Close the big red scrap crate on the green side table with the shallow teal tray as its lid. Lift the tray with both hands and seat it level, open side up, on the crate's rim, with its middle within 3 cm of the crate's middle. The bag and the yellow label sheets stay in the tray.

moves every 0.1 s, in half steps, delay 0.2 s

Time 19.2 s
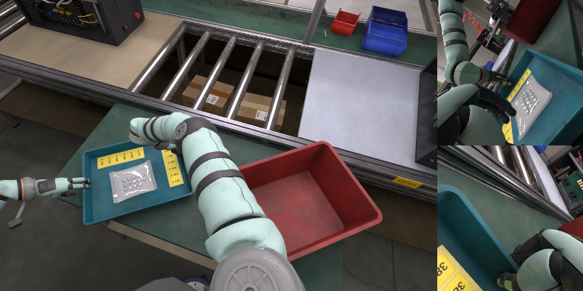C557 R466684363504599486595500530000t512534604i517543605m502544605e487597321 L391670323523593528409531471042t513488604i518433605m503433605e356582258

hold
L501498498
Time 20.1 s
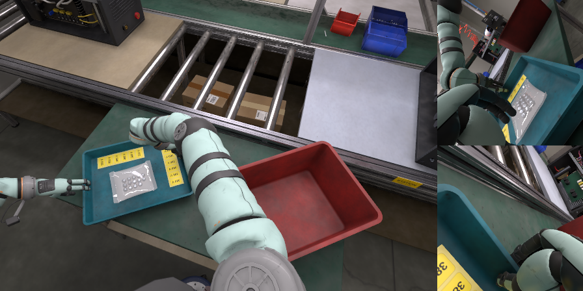C557 R466684363504599486595500530000t512534604i517543605m503544605e487597321 L391671323525593528408531477042t513488604i518433605m503433605e357584259

hold
hold
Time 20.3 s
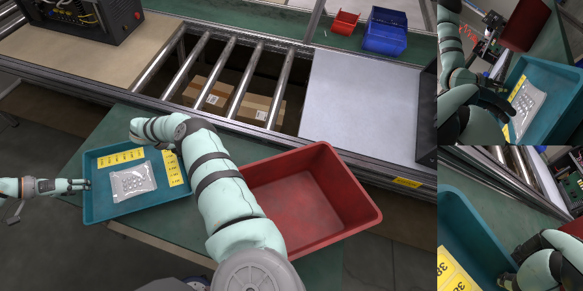C557 R466684363504599486595500530000t512534604i517543605m502544605e487597321 L391671324525593528408532477042t513488604i518433605m503433605e357584259

L502506499t500499500e500520500
L502520499t500493500i500503500m500502500e501534498
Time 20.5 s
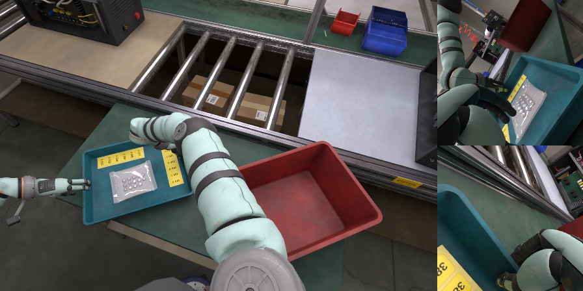C557 R466684363504599486595500530000t512534604i517543605m503544605e487597321 L391671323525593528408532477042t513488604i518433605m503433605e357584259

Rm501487492 L502530499t500497500i500502500e506544498
R501496498 L501536498t500495500i500503500
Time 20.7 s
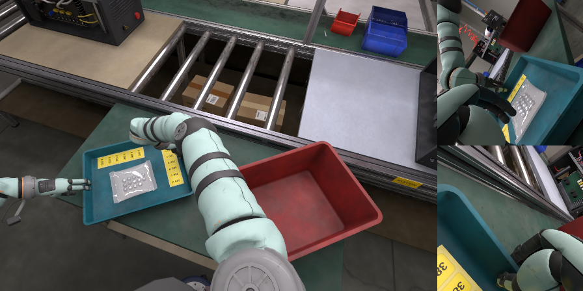C557 R466684363504599486595500530000t512534604i517543605m504544605e487597321 L391673324525593528408532477041t513487604i518433605m503434605e357587259

L501536498t500501500i500501500m500501500
L501530498m500501500
